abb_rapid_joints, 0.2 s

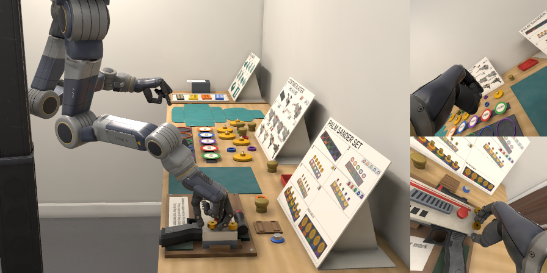R joints 78 -12 -25 100 15 -58 -33, 341 -410 66, 0 1 -100, 90 -43 -1, 31, tips 14 24 125, 24 69 125, 6 70 126, -10 40 63, -21 39 56. L joints 21 -21 20 112 80 -56 -78, 408 277 220, 62 -16 -76, -74 20 -65, 0, tips 21 -44 80, 17 -48 124, 6 -44 74, -10 -40 66, -22 -39 59. Torso joints 796. Base. Camera -38 -1517 614, 30 91 -27, 95 -31 1
T_ROB_R: MoveAbsJ [77.7,-11.6,-24.6,100.5,14.8,-58.4,-33.4], vmax, fine, tool0;
T_ROB_R: g_MoveTo 30.9;
T_ROB_R: Set_thumb [14.1,23.9,124.6];
T_ROB_R: Set_index [23.8,69.5,125.0];
T_ROB_R: Set_middle [5.8,70.3,125.5];
T_ROB_R: Set_ring [-9.7,40.1,62.5];
T_ROB_R: Set_little [-21.4,39.3,56.2];
T_ROB_L: MoveAbsJ [20.7,-20.8,20.3,112.4,79.6,-56.1,-78.1], vmax, fine, tool0;
T_ROB_L: g_MoveTo 0.0;
T_ROB_L: Set_thumb [21.3,-44.4,80.2];
T_ROB_L: Set_index [17.2,-47.8,124.4];
T_ROB_L: Set_middle [6.0,-43.7,74.4];
T_ROB_L: Set_ring [-9.8,-40.1,65.9];
T_ROB_L: Set_little [-22.4,-38.6,59.5];
Set_torso [796.5];
Set_base [0.0,0.0,0.0];

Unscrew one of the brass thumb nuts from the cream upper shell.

T_ROB_R: MoveAbsJ [84.9,-16.6,-37.1,102.0,-8.2,-51.9,-3.0], vmax, fine, tool0;
T_ROB_R: g_MoveTo 25.3;
T_ROB_R: Set_thumb [15.1,29.9,124.6];
T_ROB_R: Set_index [23.8,65.5,126.0];
T_ROB_R: Set_middle [6.8,65.3,125.5];
T_ROB_R: Set_ring [-9.7,40.2,66.5];
T_ROB_R: Set_little [-21.4,39.3,59.2];
T_ROB_L: MoveAbsJ [20.7,-20.8,20.3,112.5,79.6,-56.2,-77.9], vmax, fine, tool0;
T_ROB_L: Set_thumb [20.9,-44.3,80.8];
T_ROB_L: Set_index [17.2,-48.3,124.6];
T_ROB_L: Set_middle [6.2,-43.7,74.5];
T_ROB_L: Set_ring [-9.8,-40.1,65.8];
T_ROB_L: Set_little [-22.4,-38.7,59.7];
Set_base [-0.1,0.0,0.0];
